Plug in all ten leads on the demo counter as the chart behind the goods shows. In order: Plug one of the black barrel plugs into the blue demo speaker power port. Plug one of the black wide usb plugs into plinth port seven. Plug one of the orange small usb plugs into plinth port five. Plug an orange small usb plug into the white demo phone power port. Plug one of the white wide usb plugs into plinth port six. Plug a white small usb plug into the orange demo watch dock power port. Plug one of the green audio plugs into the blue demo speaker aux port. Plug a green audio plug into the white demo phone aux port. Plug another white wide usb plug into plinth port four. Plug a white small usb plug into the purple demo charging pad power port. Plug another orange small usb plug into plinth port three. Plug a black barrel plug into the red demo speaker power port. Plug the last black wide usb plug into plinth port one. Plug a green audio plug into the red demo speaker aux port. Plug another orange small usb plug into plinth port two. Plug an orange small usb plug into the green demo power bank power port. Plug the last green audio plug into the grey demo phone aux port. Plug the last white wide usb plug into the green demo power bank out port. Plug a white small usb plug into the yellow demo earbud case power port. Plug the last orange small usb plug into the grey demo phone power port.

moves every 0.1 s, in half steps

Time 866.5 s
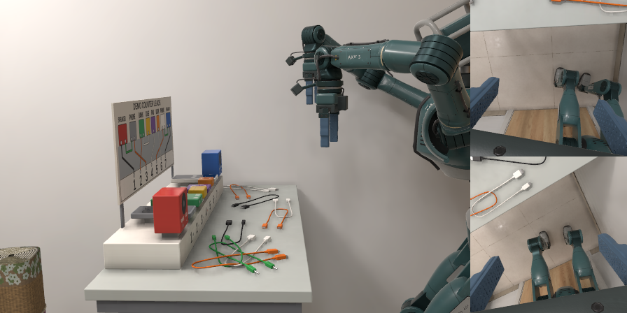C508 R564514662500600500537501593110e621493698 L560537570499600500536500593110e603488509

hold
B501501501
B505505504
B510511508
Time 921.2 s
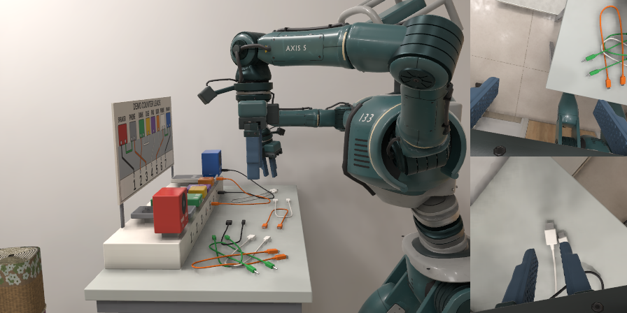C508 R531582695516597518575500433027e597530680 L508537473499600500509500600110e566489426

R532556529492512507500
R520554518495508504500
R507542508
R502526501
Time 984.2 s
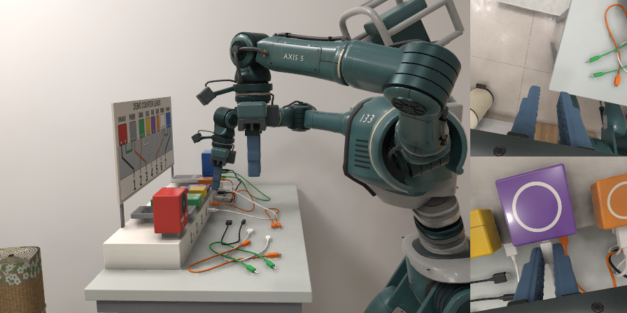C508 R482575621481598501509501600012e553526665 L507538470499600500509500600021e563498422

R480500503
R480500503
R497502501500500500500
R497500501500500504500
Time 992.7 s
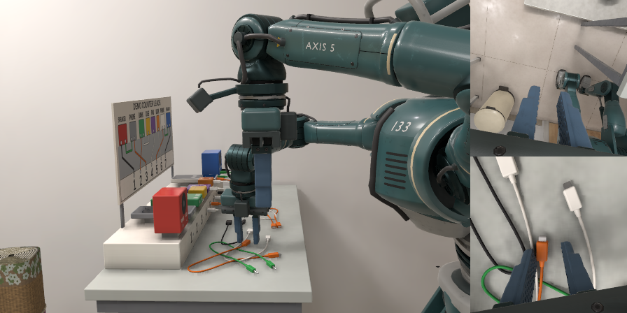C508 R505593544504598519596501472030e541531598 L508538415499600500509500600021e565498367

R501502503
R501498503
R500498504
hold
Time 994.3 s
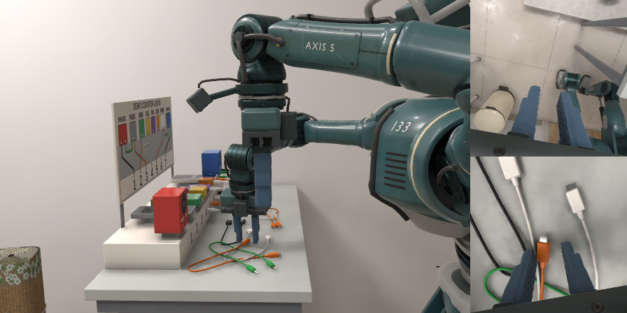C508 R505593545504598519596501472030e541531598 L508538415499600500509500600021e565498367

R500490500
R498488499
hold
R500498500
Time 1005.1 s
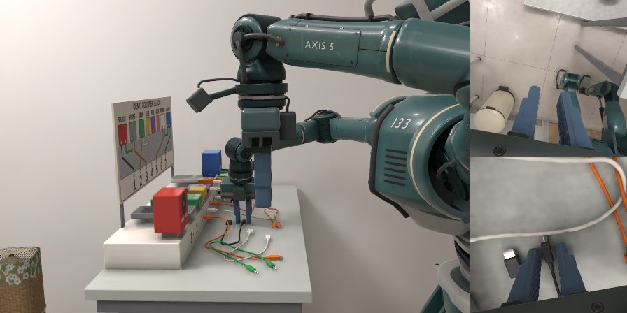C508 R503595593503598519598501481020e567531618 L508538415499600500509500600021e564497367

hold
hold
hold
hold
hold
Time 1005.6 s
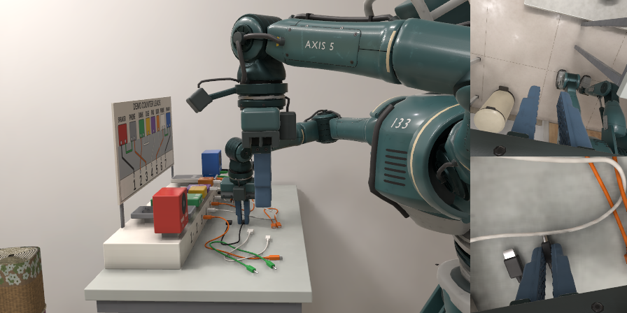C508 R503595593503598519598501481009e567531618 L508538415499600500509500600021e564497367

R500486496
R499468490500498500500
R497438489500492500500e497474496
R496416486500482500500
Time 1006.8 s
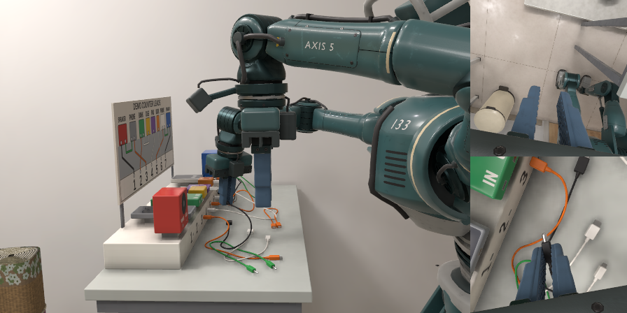C508 R491573558488598515581501559009e548522605 L508538415499600500509500600021e564497367

R463504396498440499500
R463504396499440502500e448498440
R466504395499440502500e452498438
R469504399500442500500e456502435
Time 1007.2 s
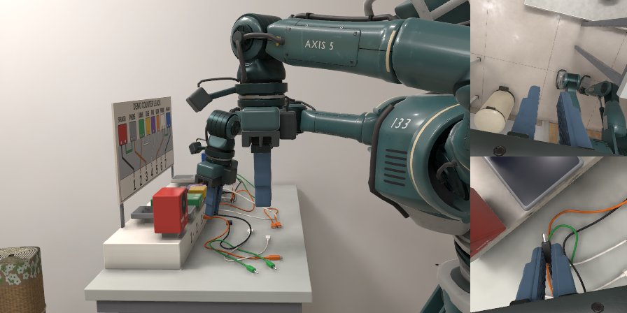C508 R482574536483598508546501589009e536522591 L508538415499600500509500600021e564497367

R470504409500448500500e464500440
R475502420499454502500
R482500445499466502500
R489500466499480502500
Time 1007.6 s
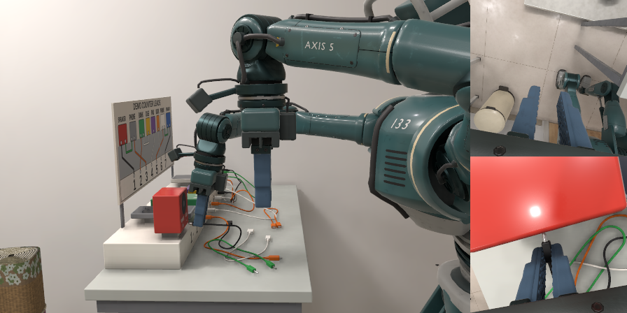C508 R477574519481598502513501599009e529522579 L508538415499600500509500600021e564497367

R494502485
R499500497500498500500
hold
R500500500
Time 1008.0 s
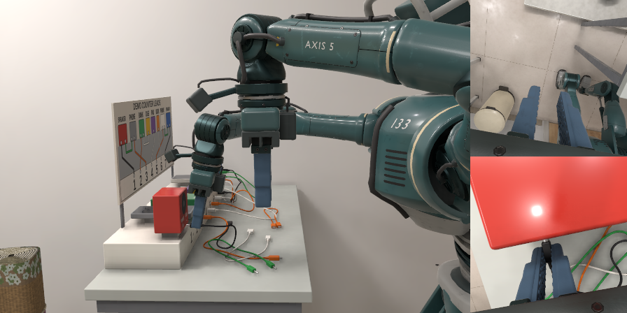C508 R476574517480598501509501600009e529523578 L508538415499600500509500600021e564497367

hold
hold
hold
R497500501
R493498501500502500500
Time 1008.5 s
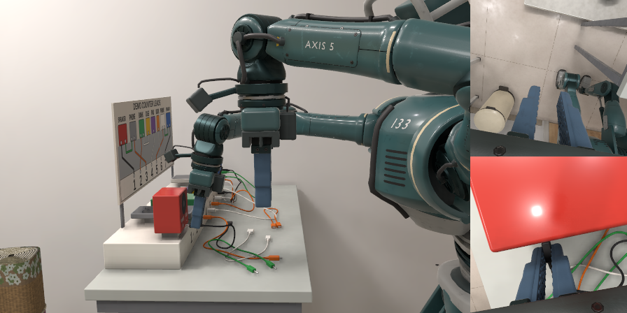C508 R476574517480598501510501600009e529523578 L508538415499600500509500600021e564497367

R490498501
R490498501
R490500501
R488500500
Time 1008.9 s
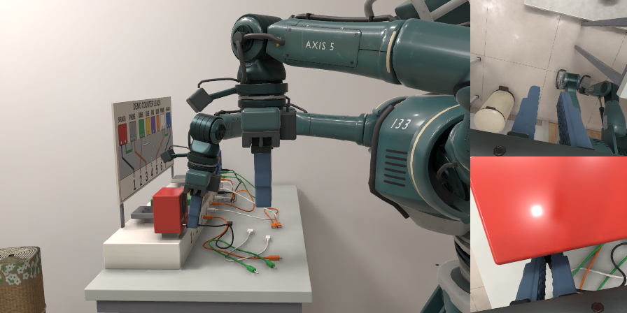C508 R474574517481598501510501600009e528523577 L508538415499600500509500600021e565497367

R487500502
R485500503
R483500502
R480500503
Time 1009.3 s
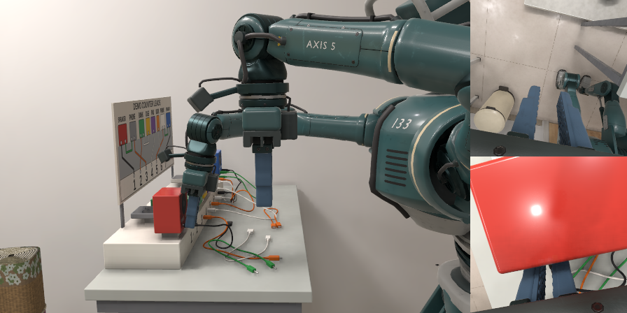C508 R472574517482598501510501600009e528523576 L508538415499600500509500600021e565497367

R478500502
R478500502
R497502501499500502500
R497500501
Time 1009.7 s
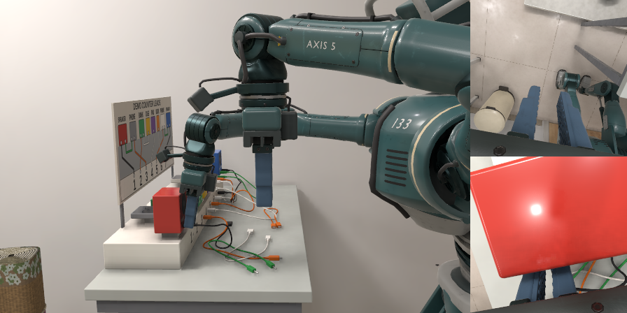C508 R472574517482598501510501600009e528523575 L508538415499600500509500600021e565497367

hold
hold
hold
hold
R500500500500500504500
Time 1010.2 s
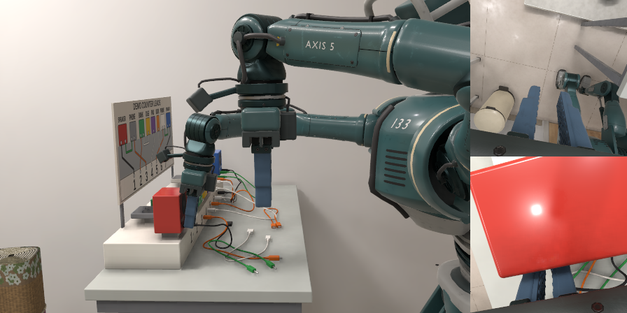C508 R472574517482598501510501600009e528523576 L508538415499600500509500600021e564497367

R502500501
hold
hold
R502498501501502498515
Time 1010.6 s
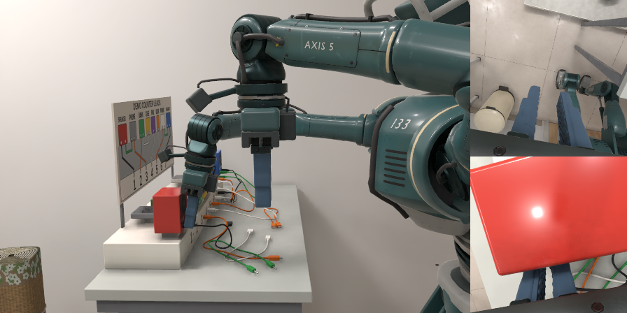C508 R472574517480598501510501600009e528523576 L508538415499600500509500600021e564497367

R502498501501502498511
R500500500500500500500
hold
R503496499
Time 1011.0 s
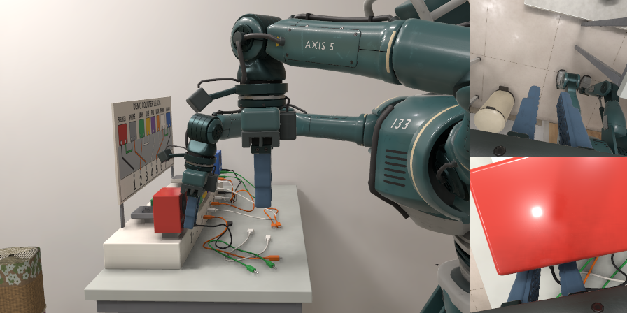C508 R472574517481598501510501599020e528523576 L508538415499600500509500600021e564497367

R504488500
R507474504500502500500
R513462509500506500500
R520464531499520497500
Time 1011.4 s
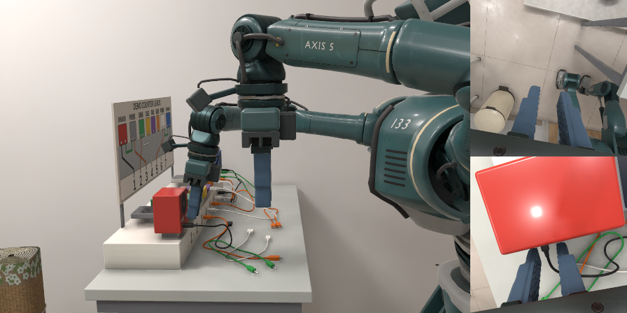C508 R475568519481598502514501599020e529521578 L508538415499600500509500600021e564497367

R522478564498540495500
R524492590499554493500e530494557
R523498599499560493500e536494560
R523500599497560494500e538498559
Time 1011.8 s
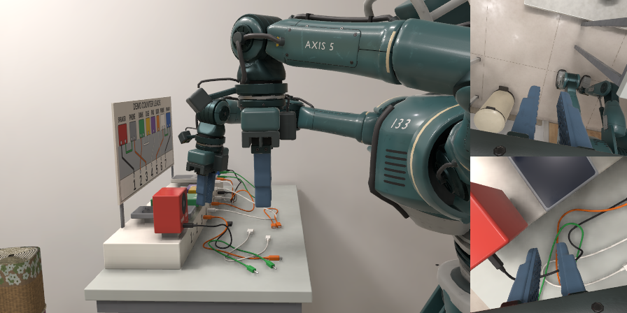C508 R480566538487599507552501585020e535519589 L508538415499600500509500600021e564497367

R523500599497560494500e541502559
R523500599497560494500e543504555
R523502597496560495500e545504552
R523502597496560495500
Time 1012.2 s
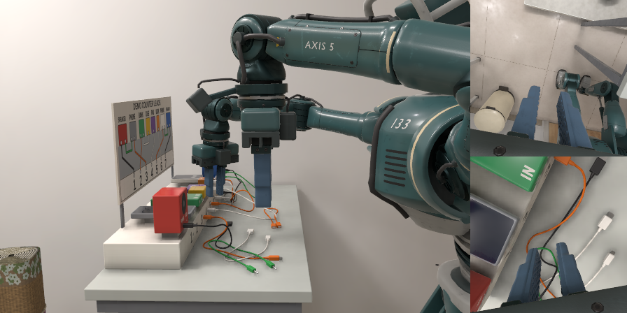C508 R486566560494600507585501553020e545520601 L508538415499600500509500600021e565497367

R523500597495560497500
R523500597495560497500
R521502596495560497500
R519510587494556499500
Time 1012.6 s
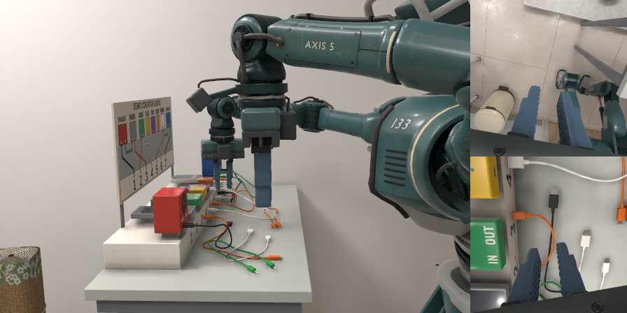C508 R491566581499600504600500509020e556522611 L508538415499600500509500600021e565497367

R518520576496548500500
R513526555498534499500
R505526528498516499500
R500518509500506500500
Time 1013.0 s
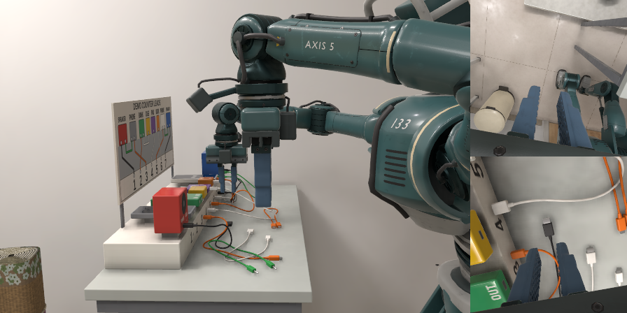C508 R493572590500600501599500488020e563525615 L508538415499600500509500600021e565497367

R499508502
hold
hold
hold
R500512496507500499507e493496496
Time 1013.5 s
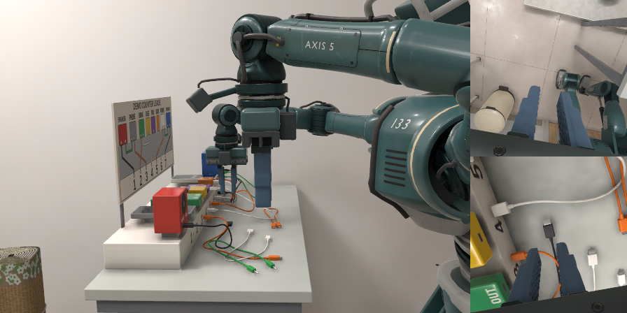C508 R493572591500600502599500488020e563525615 L508538415499600500509500600021e564497367

R499526493516500500500e488498493
R499544493514500499500e488508493
R500560496509502500500e493512496
R500564500e498516499
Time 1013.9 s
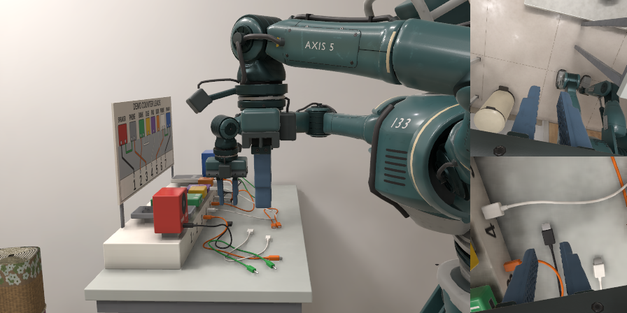C508 R493582589501599511599501487027e561526614 L508538415499600500509500600021e564497367

R500558500
R501550498
R500538500
R500526500
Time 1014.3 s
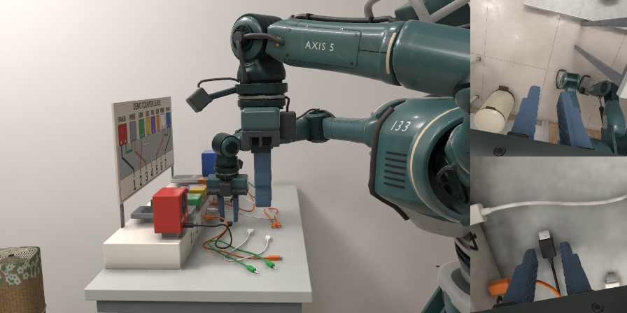C508 R493593589501599512599501487027e560530614 L508538415499600500509500600021e565498367

R500516500
hold
R500502500
hold
hold
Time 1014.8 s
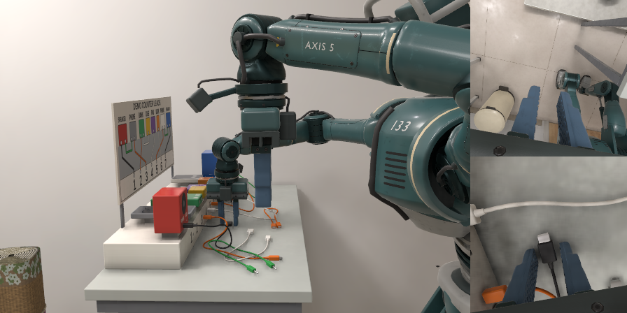C508 R493595589500599512599501487027e560531614 L508538415499600500509500600021e565498367

R500500500500500500473
hold
hold
hold
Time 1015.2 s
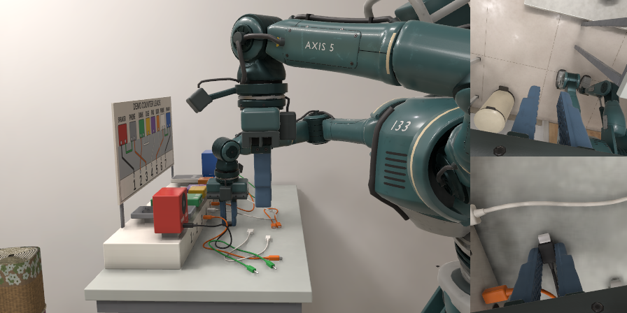C508 R493595589500599512599501487016e560531614 L508538415499600500509500600021e565498367

hold
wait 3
R500486500500496500500
R498468499501488498500
R498442492500476500500
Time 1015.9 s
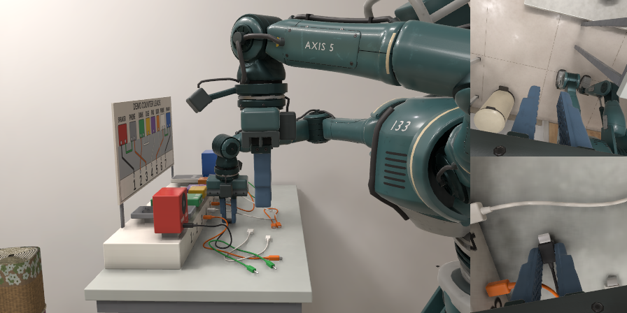C508 R493592589500599512600501491016e560530614 L508538415499600500509500600021e565498367

R495424484500464500500
R491430470500454500500
R487448457501446498500
R485470448501444498500e478484486
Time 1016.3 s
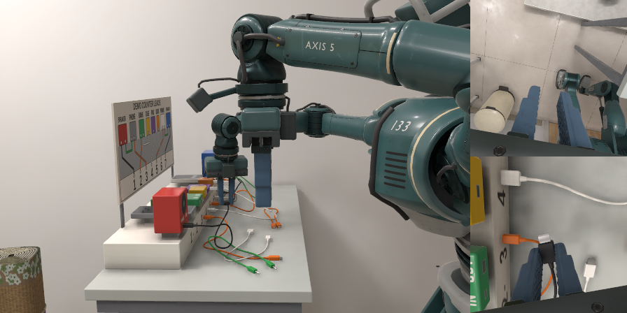C508 R491577583496599512597501525016e558526613 L508538415499600500509500600021e565498367

R485486444500444500500e476484482
R485496440500444500500
R485500440500444500500
R484498437497444501500
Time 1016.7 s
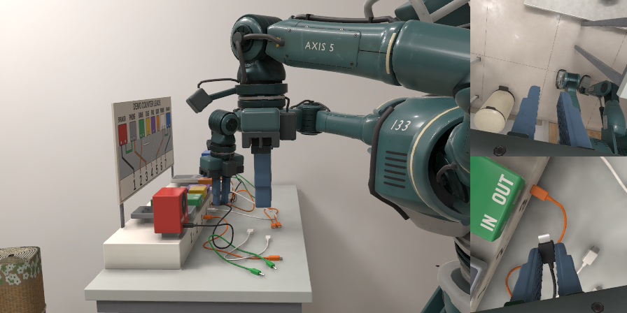C508 R487575570492599509578501563016e553524608 L508538415499600500509500600021e564498367

R488502439498444499500
R485500440500444500500
R483502439500442500500
R483512439500442500500
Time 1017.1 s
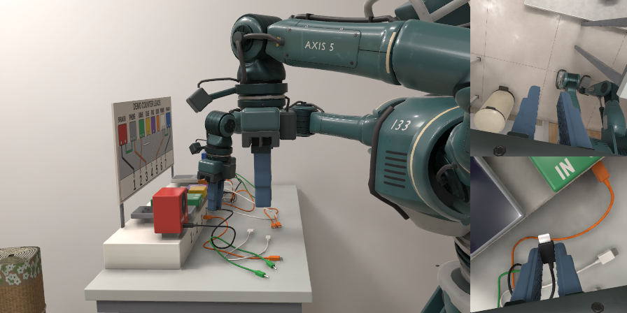C508 R484576557489599505544501590016e546524603 L508538415499600500509500600021e564498367

R481526442499446502500e471504470
R480544453499458502500e477514476
R483556468500470500500e478522477
R488548484500484500500e487522486
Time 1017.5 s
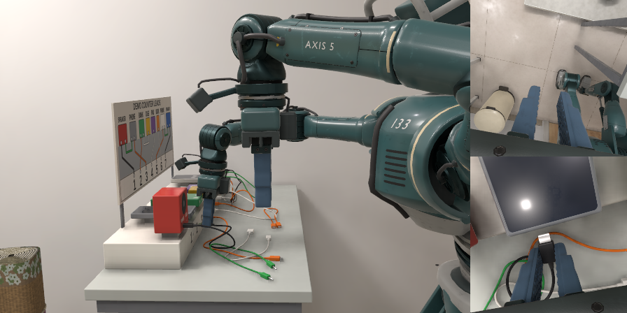C508 R480584546488599501512501599016e541528597 L508538415499600500509500600021e564497367

R491530495
R496514500
R500504500500500500500
hold
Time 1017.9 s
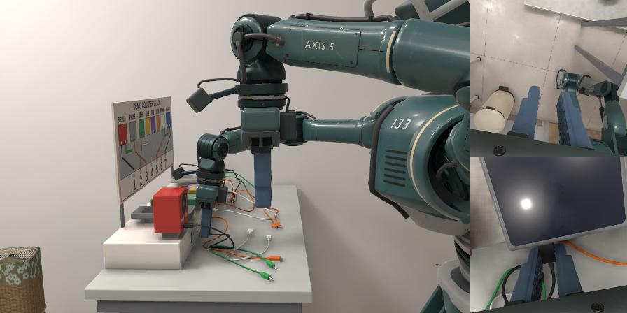C508 R479588545487599500509501600016e540530597 L508538415499600500509500600021e564497367

hold
hold
R496500503
R491500504
R490500501
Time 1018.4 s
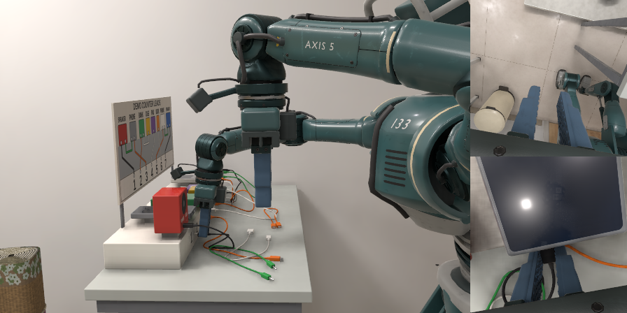C508 R477588546488599500510501600016e540530596 L508538415499600500509500600021e564497367

R490500501
R490500501
R488498500501500503500
R486498501
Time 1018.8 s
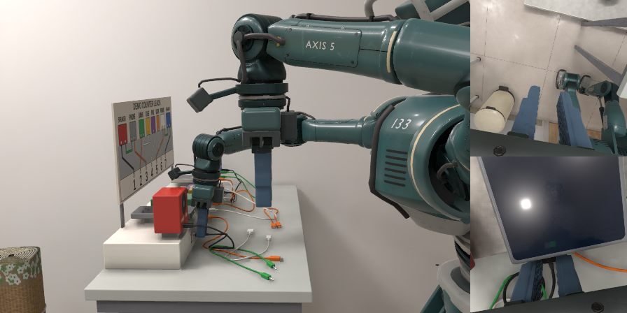C508 R476589546488599501509501600016e539530595 L508538415499600500509500600021e565497367

R485498503
R483498502
R480500503
R480500503
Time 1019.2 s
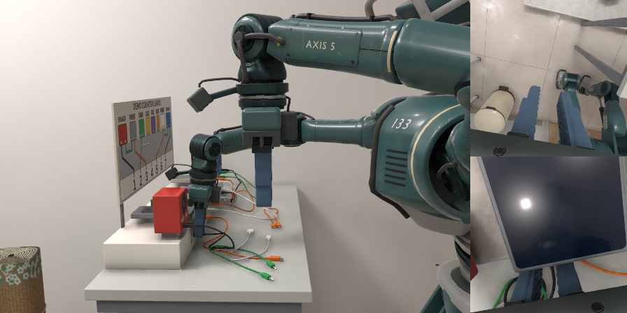C508 R475588546489599501509501600016e538530594 L509537415499600500509500600021e564497367

R478500504
R497502501499500502500
R497500501
hold
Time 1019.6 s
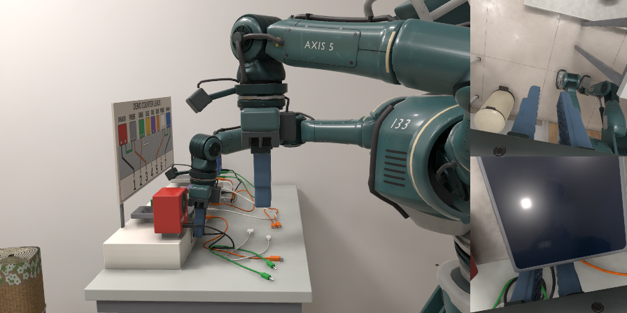C508 R475588546489599500509501600016e538530594 L508538415499600500509500600021e564497367

R497500501501500503500
hold
hold
hold
R502498501501500503500
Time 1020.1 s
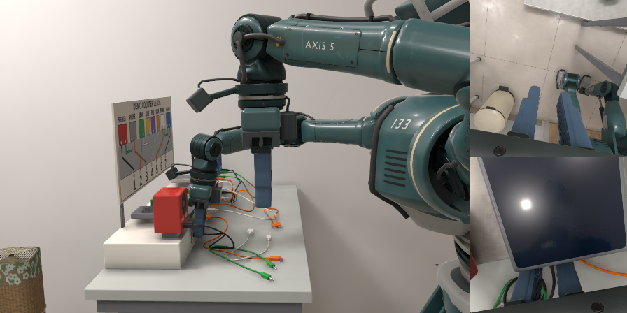C508 R475589546488599501509501600016e538530594 L508538415499600500509500600021e564497367

hold
hold
hold
R500500500
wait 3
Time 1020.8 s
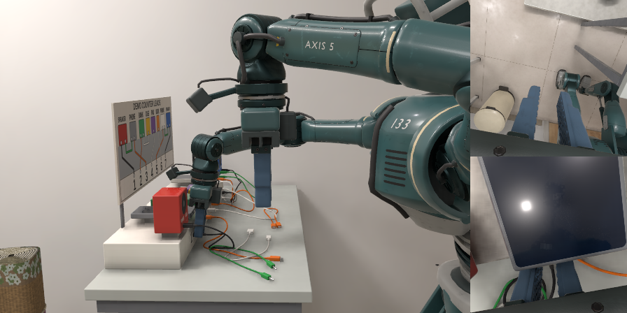C508 R475589546487599501509500600016e538530595 L508538415499600500509500600021e564497367

R502500501500500500515
R502500501500500500511
hold
hold
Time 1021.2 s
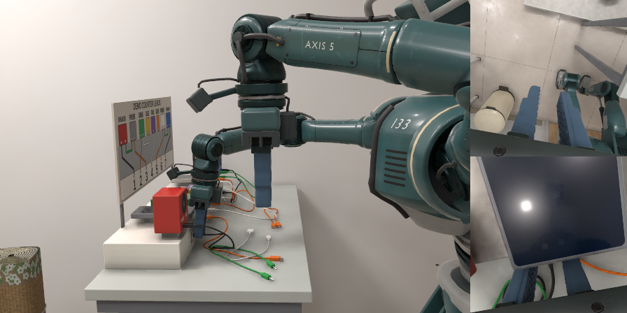C508 R475589546487599501509501600027e539530595 L508538415499600500509500600021e564497367

R500496500
R503488499
R504474500500498500500
R506456501500492500500
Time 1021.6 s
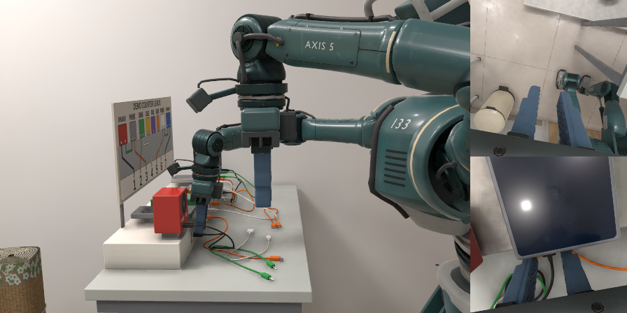C508 R476584546487599501508500600027e539529595 L508538415499600500509500600021e564497367

R505436498499484497500
R505418498501474498500
R509410491501462498500
R519414481502448496500e499460493
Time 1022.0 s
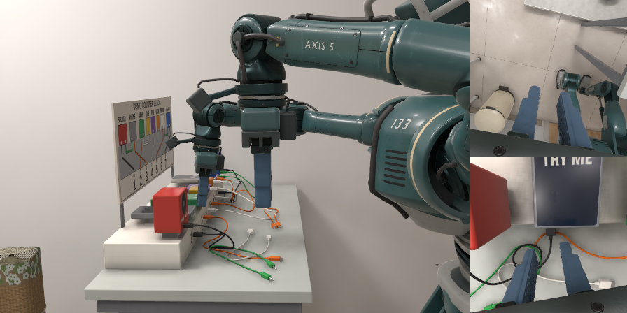C508 R478567545488599498484500599027e540523596 L508538415499600500509500600021e564497367

R526428469502440496500e499462490
R531452455500434496500
R536476447500432496500
R540490440501432498500
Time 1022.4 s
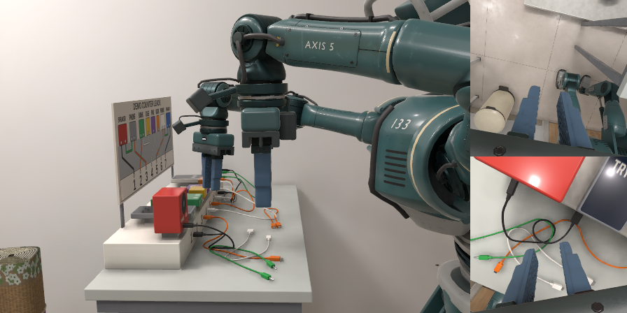C508 R485557535493600494438500579027e538518593 L508538415499600500509500600021e564497367

R542498439503434499500
R542500439504432497500
R540500440502432496500
R541502441501432498500e482496470
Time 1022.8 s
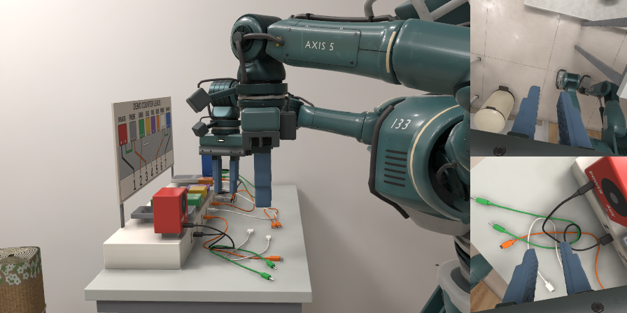C508 R494557521497600493407500537027e535518588 L508538415499600500509500600021e564497367

R541502441503432499500e483494468
R541500441503432499500e479496459
R541500438503432499500e479502459
R540500440502432501500e482496458
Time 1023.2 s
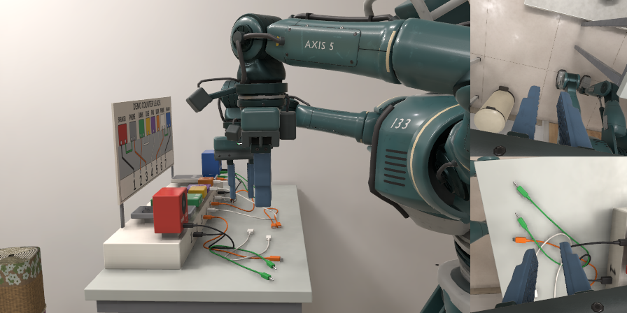C508 R503557508500600495401500486027e530517580 L508538415499600500509500600021e564497367

R539500444502436501500e483498456
R535500448502442501500e484500457
R527500458502452501500
R520500472502468501500
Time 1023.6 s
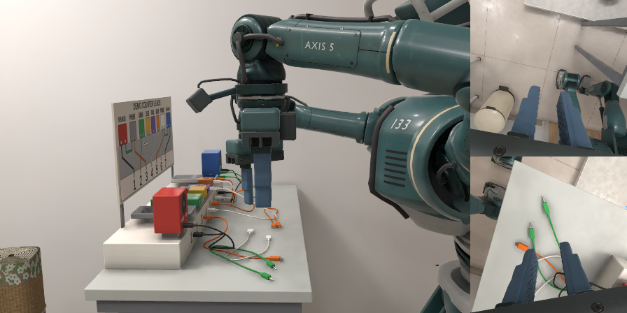C508 R510557497501600497415500448027e527517571 L508538415499600500509500600021e564497367

R510500485500482500500
hold
R501500498
hold
R500500500
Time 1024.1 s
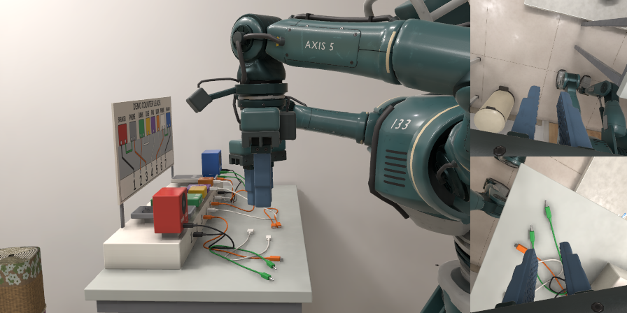C508 R511557496501600497418500443027e526517569 L508538415499600500509500600021e564497367

R500506500500500500493
R501522498496500498500
R503544495494500494500
R504564493492500493500
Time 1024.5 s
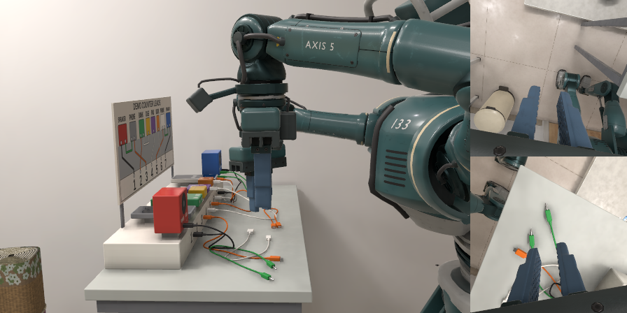C508 R511562495503600495418500443020e526521570 L508538415499600500509500600021e564497367

R505578491490500493500
R506582489489500492500
R506580489488500493500e503546511
R505578491489500494500e504542509
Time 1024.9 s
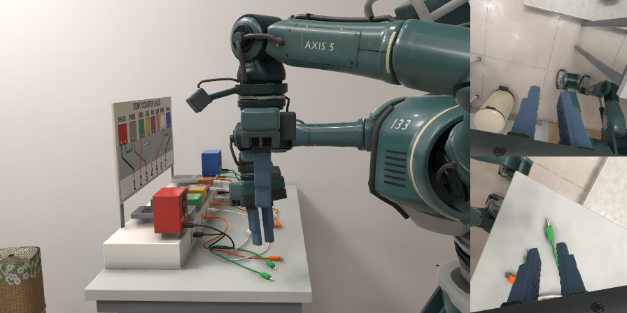C508 R512580493509599487418500443020e526532572 L508538415499600500509500600021e565498367

R503570495493500496500e504542505
R502556496496500498500
R501542498498500499500
R500528500
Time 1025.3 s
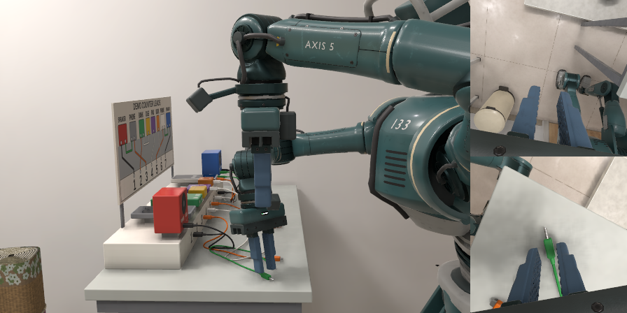C508 R512593492511598484418500443020e527540573 L508538415499600500509500600021e564497367

R500516500
hold
hold
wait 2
R500500500500500500480
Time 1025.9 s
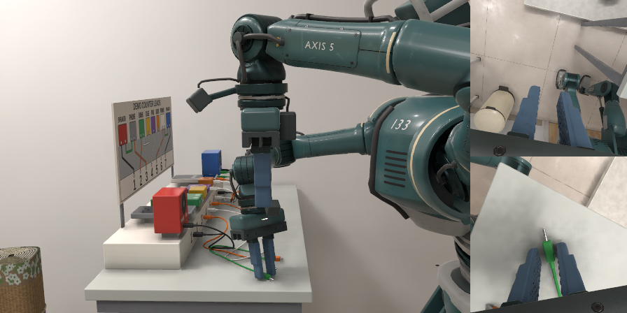C508 R512595492511598483418500443020e527541573 L508538415499600500509500600021e564497367

hold
hold
hold
hold
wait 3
